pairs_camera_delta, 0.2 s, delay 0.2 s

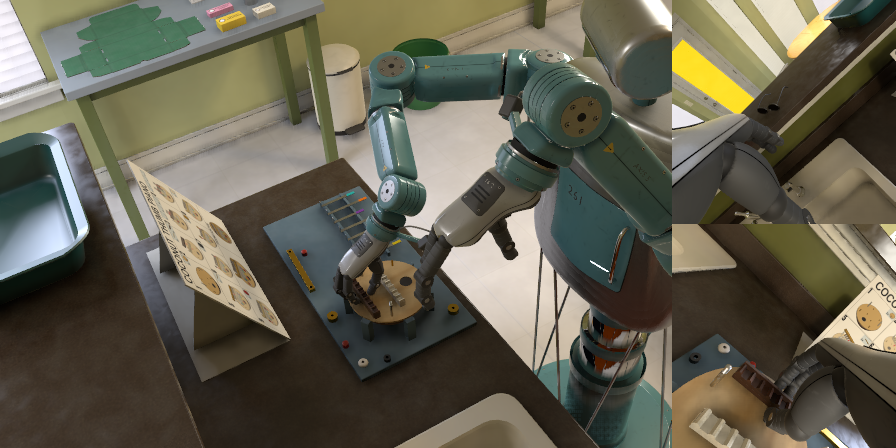R 52 136 1389, 10 73 68, -90 35 -25, 20, tips 15 29 123, 21 63 125, 4 64 125. L 151 55 812, 13 72 68, 89 -39 25, 96, tips 15 12 123, 21 -106 124, 4 -106 125. Base. Camera 1137, -13 -72 -68

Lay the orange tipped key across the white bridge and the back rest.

R: position x=-4 y=-25 z=-23 rotation rx=-0.1 ry=+0.0 rz=+0.1 grip=+2 thumb thumb_x=+0 thumb_y=-1 thumb_z=+1 index index_x=+0 index_y=+2 index_z=+0 middle middle_x=+0 middle_y=+1 middle_z=+0 | L: position x=+0 y=+0 z=+0 | base forward=+0 left=+0 turn_left=+0.0
